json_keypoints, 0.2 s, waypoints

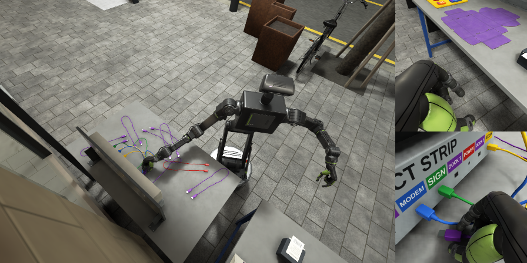R 436 -737 27, 59 -17 -79, -28 -96 0, 11, tips 15 29 124, 16 65 125, 6 44 74, -10 40 66, -21 39 59. L 395 456 182, 40 -44 -81, -74 -68 0, 18, tips 15 -24 124, 15 -70 125, 6 -43 74, -10 -40 66, -22 -39 59. Base. Camera 915 -393 1310, -57 -1 -82, -13 99 8
{"right": {"points": [365.6, -716.7, 121.9, 440.2, -721.9, 26.8, 431.7, -751.3, 26.7], "thumb": [15.2, 28.7, 124.4], "index": [15.8, 64.9, 125.2], "middle": [6.5, 43.7, 73.8], "ring": [-10.0, 40.1, 65.9], "little": [-21.2, 38.9, 59.2]}, "left": {"points": [347.4, 508.9, 278.3, 381.1, 443.3, 181.7, 409.2, 469.1, 181.6], "thumb": [15.0, -23.8, 124.1], "index": [15.3, -70.3, 125.4], "middle": [6.1, -43.5, 73.8], "ring": [-10.0, -40.2, 66.1], "little": [-21.7, -39.3, 59.3]}, "base": [0.0, 0.0, 0.000]}

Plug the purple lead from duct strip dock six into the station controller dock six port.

{"right": {"points": [364.0, -716.9, 107.9, 439.0, -720.6, 12.9, 430.4, -751.8, 12.9], "thumb": [15.2, 27.8, 124.6], "index": [15.3, 66.7, 125.6], "middle": [6.4, 44.0, 73.8], "ring": [-10.1, 40.3, 66.4], "little": [-20.6, 38.9, 59.2]}, "left": {"points": [345.8, 509.9, 278.0, 380.0, 444.2, 181.5, 408.5, 470.8, 181.4], "thumb": [15.0, -24.3, 124.1], "index": [15.1, -69.8, 125.4], "middle": [6.3, -43.5, 74.1], "ring": [-10.0, -40.3, 65.7], "little": [-21.9, -40.4, 58.0]}, "base": [0.0, -0.3, 0.000]}
